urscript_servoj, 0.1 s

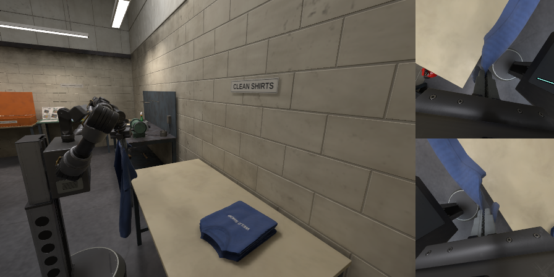R joints 149 38 -91 130 -64 46 -47, 338 -149 387, 15 27 -95, 93 -37 4, 3. L joints 151 39 -95 129 -62 47 -54, 345 153 386, 14 -27 -95, -95 -30 -5, 4. Torso joints 648. Base. Camera 208 -1366 722, 50 83 -24, 86 -51 2
servoj([2.6070, 0.6685, -1.5898, 2.2719, -1.1195, 0.8107, -0.8273]) # right
rq_move(248) # right
servoj([2.6304, 0.6745, -1.6601, 2.2507, -1.0890, 0.8175, -0.9457]) # left
rq_move(247) # left
set_torso([0.648])
set_base([0.000, 0.000, 0.0000])

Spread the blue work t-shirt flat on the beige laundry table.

servoj([2.6039, 0.6677, -1.5928, 2.2696, -1.1205, 0.8084, -0.8318]) # right
rq_move(243) # right
servoj([2.6273, 0.6739, -1.6629, 2.2482, -1.0898, 0.8153, -0.9498]) # left
rq_move(241) # left
set_base([0.002, 0.000, 0.0001])
